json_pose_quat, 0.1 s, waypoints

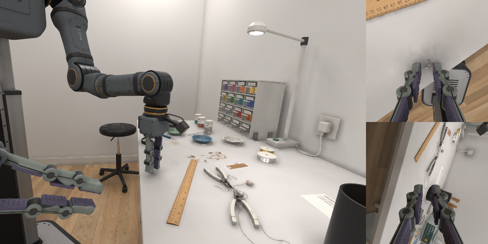R 609 -72 117, 40 80 -44, 5 46 89, 14. L 510 193 30, -2 -1 -100, 8 -100 0, 19. Camera 822 -195 272, -48 85 -22, 86 51 7
{"right": {"position": [0.609, -0.072, 0.117], "rotation": [0.162, 0.128, 0.839, 0.504], "gripper": 0.014}, "left": {"position": [0.510, 0.193, 0.030], "rotation": [0.002, 0.999, 0.040, -0.008], "gripper": 0.019}}

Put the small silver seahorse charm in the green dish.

{"right": {"position": [0.609, -0.071, 0.117], "rotation": [0.161, 0.131, 0.837, 0.507]}, "left": {"position": [0.510, 0.193, 0.019], "rotation": [0.000, 0.999, 0.043, -0.006]}}
